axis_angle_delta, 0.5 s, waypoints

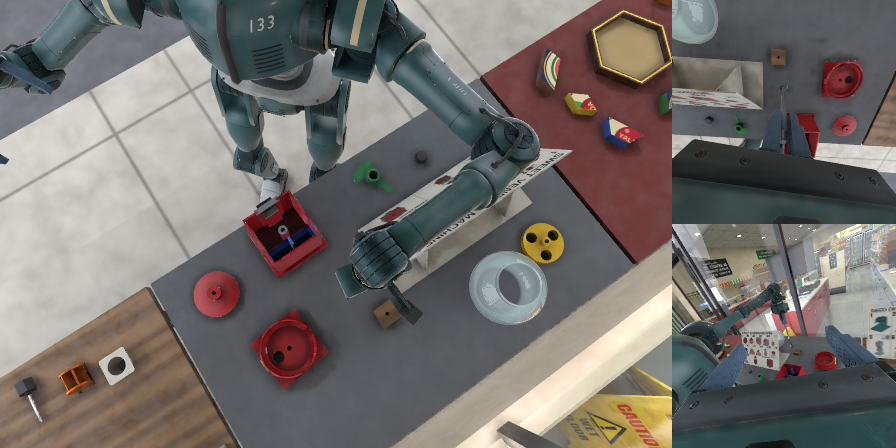R 390 -219 538, 20 98 -7, 98 -21 -8, 110. L 455 336 337, 0 1 -100, 63 -78 -1, 9. Base. Camera 567 305 1145, -23 -6 -97, -26 97 0

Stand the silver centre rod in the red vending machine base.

right position: 0.0 0.0 0.0
left position: -7.2 -16.8 4.8; rotation: 0.00 -0.07 1.00 8.1; gripper: 0.0
